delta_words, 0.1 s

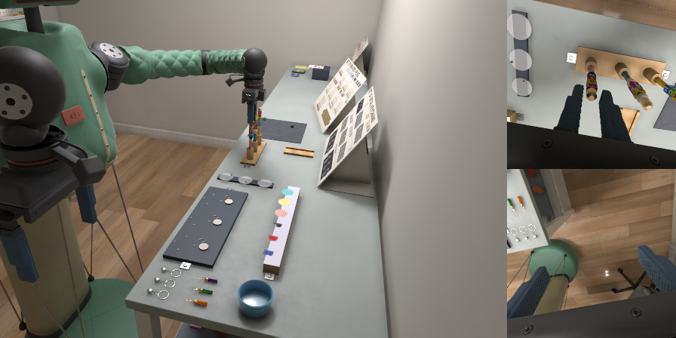R -244 335 386, 0 100 0, -23 0 -97, 110. L 15 491 1266, 0 100 0, 29 0 96, 21. Base. Camera 1526, 2 48 87, 100 -4 0

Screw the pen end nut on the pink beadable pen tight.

R right 0 L up 1 B500500500
